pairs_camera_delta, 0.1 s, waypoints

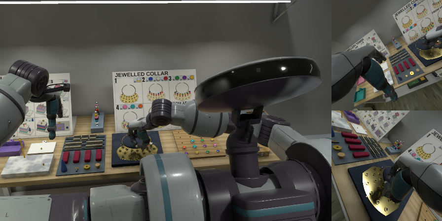R -122 155 1305, -6 86 51, -67 -42 62, 0, tips 24 43 134, 28 69 136, 9 55 79. L -390 46 1049, -2 88 47, 18 47 -87, 119, tips 21 14 152, 30 -130 154, 6 -130 154. Base. Camera 795, 2 -88 -47

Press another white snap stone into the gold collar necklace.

R: position x=+0 y=+2 z=+1 rotation rx=+0.4 ry=-0.6 rz=+0.1 thumb thumb_x=+1 thumb_y=+5 thumb_z=-2 index index_x=+1 index_y=-5 index_z=-2 middle middle_x=+0 middle_y=+0 middle_z=+0 | L: position x=+1 y=+0 z=+0 | base forward=+0 left=+0 turn_left=+0.0
